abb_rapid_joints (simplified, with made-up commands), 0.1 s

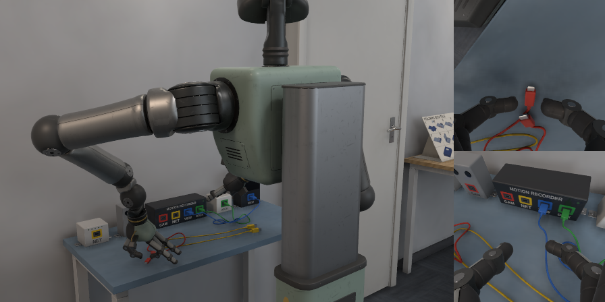R joints -7 24 -10 122 -33 -50 129, 542 -145 920, 72 31 -62, 39 -92 0, 38, tips 0 -29 145, 23 100 131, 0 27 146, -23 100 132. L joints 78 49 -117 110 -41 -20 4, 450 187 799, 16 -22 -96, 74 67 -3, 24, tips 0 22 129, 23 -102 129, 0 -20 131, -23 -101 130. Torso joints 798. Base. Camera -818 795 1423, 79 -58 -20, -59 -80 -1
T_ROB_R: MoveAbsJ [-6.6,23.6,-9.9,122.5,-33.3,-49.9,129.0], v10, fine, tool0;
T_ROB_R: g_MoveTo 38.4;
T_ROB_R: Set_thumb [0.0,-29.2,145.0];
T_ROB_R: Set_index [23.0,100.1,131.4];
T_ROB_R: Set_middle [0.0,27.0,146.3];
T_ROB_R: Set_ring [-23.0,99.6,131.8];
T_ROB_L: MoveAbsJ [77.7,49.4,-117.0,110.4,-41.1,-19.7,4.2], v10, fine, tool0;
T_ROB_L: g_MoveTo 23.9;
T_ROB_L: Set_thumb [0.0,21.6,128.6];
T_ROB_L: Set_index [23.0,-102.3,129.3];
T_ROB_L: Set_middle [0.0,-20.0,130.8];
T_ROB_L: Set_ring [-23.0,-101.5,130.3];
Set_torso [797.8];
Set_base [0.0,0.0,0.0];

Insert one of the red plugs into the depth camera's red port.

T_ROB_R: MoveAbsJ [-5.7,21.0,-15.5,124.2,-31.1,-52.9,126.0], v400, fine, tool0;
T_ROB_R: g_MoveTo 38.0;
T_ROB_R: Set_thumb [0.0,-28.9,144.4];
T_ROB_R: Set_index [23.0,103.5,128.1];
T_ROB_R: Set_middle [0.0,26.6,146.4];
T_ROB_R: Set_ring [-23.0,103.5,127.9];
T_ROB_L: MoveAbsJ [77.6,49.3,-117.0,110.2,-41.0,-19.7,4.1], v10, fine, tool0;
T_ROB_L: g_MoveTo 24.0;
T_ROB_L: Set_thumb [0.0,21.4,128.6];
T_ROB_L: Set_index [23.0,-102.2,129.4];
T_ROB_L: Set_middle [0.0,-20.2,130.2];
T_ROB_L: Set_ring [-23.0,-103.4,129.0];
Set_torso [798.9];
Set_base [0.1,0.0,0.0];
